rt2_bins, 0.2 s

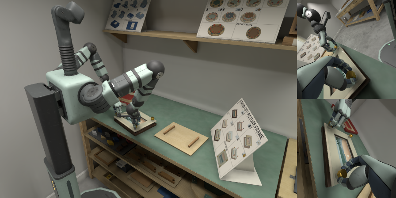R 364 -103 929, 0 0 -100, 81 58 0, 19, tips 12 22 104, 21 54 105, 6 54 105, -8 36 47. L 370 113 931, 1 1 -100, 5 100 1, 20, tips 14 -22 104, 21 -54 105, 6 -55 105, -8 -36 47. Base. Camera -277 -909 1617, 62 65 -43, 72 -69 -1

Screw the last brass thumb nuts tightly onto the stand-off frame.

0 128 128 127 129 128 94 242 128 128 128 128 128 128 128 128 128 128 128 128 128 128 128 129 128 91 241 128 125 126 127 130 127 128 130 127 128 128 128 128 128 128
